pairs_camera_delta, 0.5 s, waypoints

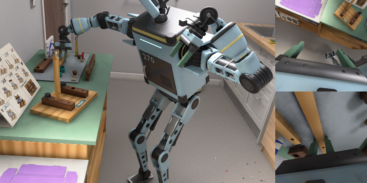R -543 -232 1996, -8 99 12, 100 7 5, 23. L 161 -136 1141, -57 77 30, -16 -46 87, 110. Base. Camera 765, 8 -89 -45

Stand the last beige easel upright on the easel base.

R: position x=+4 y=-25 z=-18 rotation rx=+0.3 ry=-1.2 rz=+0.5 grip=-23
